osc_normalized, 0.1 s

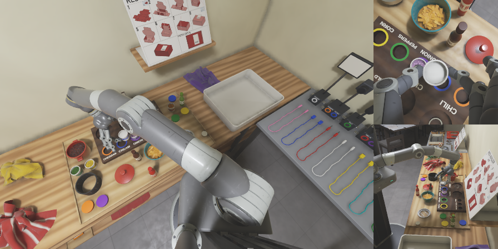R 387 537 149, -19 -43 -88, -92 40 0, 46, tips 0 -36 176, 30 100 173, 0 33 178, -30 100 173. Base. Camera 7 160 922, 51 2 -86, 4 -100 0

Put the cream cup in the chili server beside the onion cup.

[-0.014, 0.025, -0.009, 0.001, 0.002, 0.113, 0.60, 0.000, 0.000, 0.000, 0.000, 0.000, 0.000, 0.000, 0.000, 0.000, 0.000, 0.000, 0.000, 0.000, 0.000, 0.000]
